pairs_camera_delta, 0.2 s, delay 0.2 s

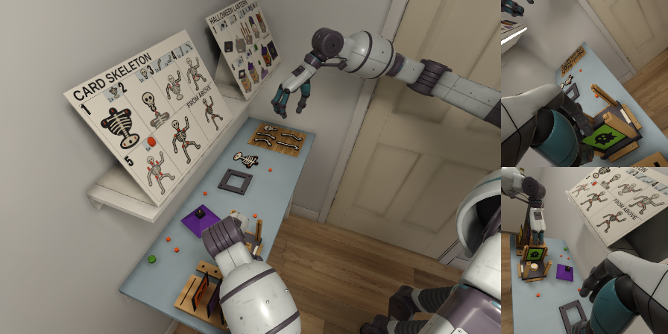R 149 -206 1004, -3 73 68, -92 25 -30, 45, tips 21 25 153, 30 90 155, 6 91 154. L -63 244 885, -25 65 72, -30 65 -70, 13, tips 21 -41 153, 34 -75 154, 9 -74 154. Base. Camera 958, 3 -73 -69

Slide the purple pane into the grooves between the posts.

R: position x=+0 y=+0 z=+0 rotation rx=+0.1 ry=+0.0 rz=+0.0 grip=+1 thumb thumb_x=+0 thumb_y=+0 thumb_z=+0 middle middle_x=+0 middle_y=+0 middle_z=+0 | L: position x=-10 y=+23 z=-24 rotation rx=+0.8 ry=-12.4 rz=-12.0 thumb thumb_x=+0 thumb_y=+0 thumb_z=+0 index index_x=+0 index_y=+0 index_z=+0 middle middle_x=+0 middle_y=+0 middle_z=+0 | base forward=+0 left=+0 turn_left=+0.0
